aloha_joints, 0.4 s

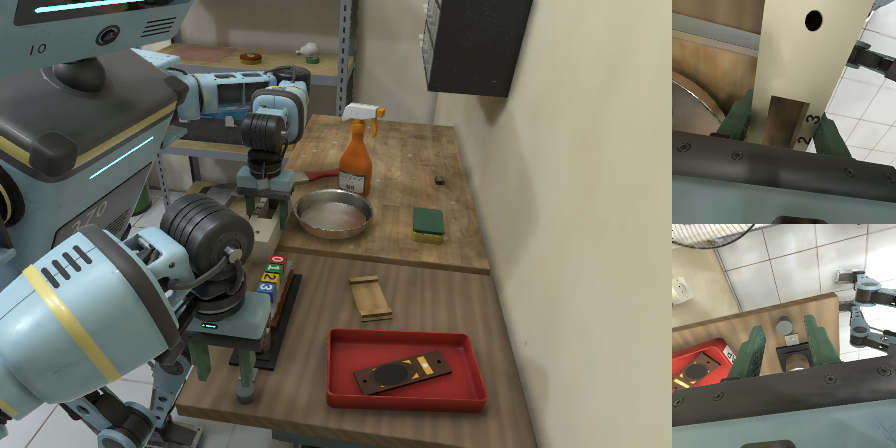R joints 117 55 -76 115 94 -101 -35, 460 -263 100, -1 0 -100, -100 -9 1, 44. L joints 117 49 -89 137 87 -90 3, 352 177 32, 0 0 -100, -100 -9 0, 58. Torso joints 364. Base. Camera 655 -587 563, -16 82 -55, 97 22 4
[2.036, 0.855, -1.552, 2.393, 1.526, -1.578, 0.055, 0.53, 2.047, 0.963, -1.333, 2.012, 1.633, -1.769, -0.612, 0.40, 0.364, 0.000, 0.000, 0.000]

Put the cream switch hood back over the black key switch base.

[2.113, 0.851, -1.473, 2.388, 1.660, -1.634, 0.058, 0.44, 2.046, 0.963, -1.333, 2.012, 1.633, -1.768, -0.612, 0.40, 0.364, 0.000, 0.000, 0.000]
